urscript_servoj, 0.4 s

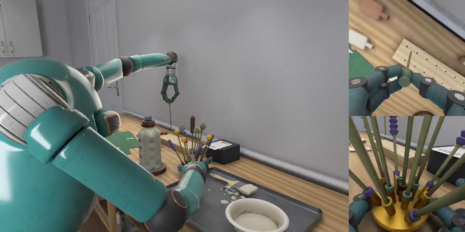R joints 59 17 -64 76 111 -10 15, 478 216 34, 26 94 -21, 96 -23 14, 89, tips 0 -56 150, 12 76 146, -12 24 146. L joints 94 86 -76 42 -82 99 -60, 467 650 250, -6 2 -100, 79 -61 -6, 11, tips 0 14 145, 12 -14 146, -12 -13 146. Torso joints 455. Base. Camera 211 -711 447, 20 96 -21, 98 -21 -3
servoj([1.0221, 0.2983, -1.1147, 1.3185, 1.9405, -0.1728, 0.2576]) # right
rq_move(76) # right
set_thumb([0.000, -0.056, 0.150]) # right
set_index([0.012, 0.076, 0.146]) # right
set_middle([-0.012, 0.024, 0.146]) # right
servoj([1.6441, 1.4983, -1.3317, 0.7277, -1.4362, 1.7300, -1.0429]) # left
rq_move(234) # left
set_thumb([0.000, 0.014, 0.145]) # left
set_index([0.012, -0.014, 0.146]) # left
set_middle([-0.012, -0.013, 0.146]) # left
set_torso([0.455])
set_base([0.000, 0.000, 0.0000])

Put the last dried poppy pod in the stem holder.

servoj([1.0148, 0.2923, -1.1074, 1.3105, 1.9421, -0.1810, 0.2497]) # right
rq_move(107) # right
set_thumb([0.000, -0.052, 0.151]) # right
set_middle([-0.012, 0.019, 0.144]) # right
servoj([1.7067, 1.5974, -1.2900, 1.1304, -1.3486, 1.7974, -0.6406]) # left
rq_move(255) # left
set_thumb([0.000, -0.008, 0.134]) # left
set_index([0.012, 0.003, 0.139]) # left
set_middle([-0.012, 0.006, 0.138]) # left
